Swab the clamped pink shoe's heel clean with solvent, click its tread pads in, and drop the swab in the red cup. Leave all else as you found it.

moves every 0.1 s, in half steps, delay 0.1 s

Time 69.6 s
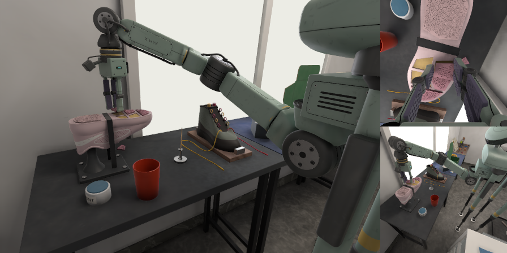C519 R441542414500600500428500570036e524515422

R500510500
R500508502
R500506500
R500508500
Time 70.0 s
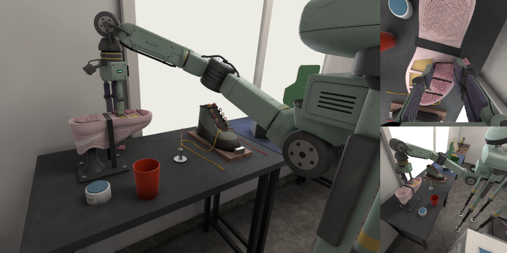C519 R441544414500600500428500570037e525517423

R500512500
R500516500
R500520500500500498500
R498526502
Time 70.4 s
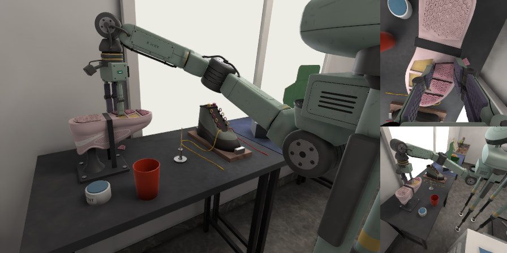C519 R441545414499600500428499570037e525517424

R498530502
R498534502
R498540502
R498544502e501528512
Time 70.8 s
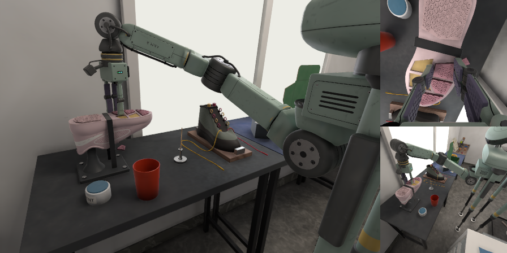C519 R441545414499600501428499570037e525517424

hold
R500522502
R500504502
R500498502
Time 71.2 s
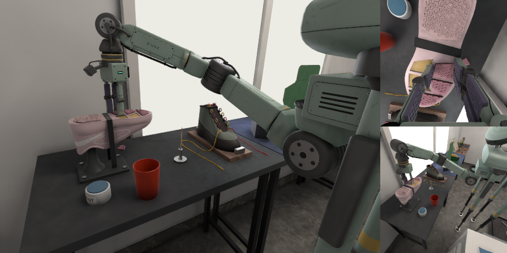C519 R441545414499600500428499570037e525518424

hold
hold
hold
R500500500
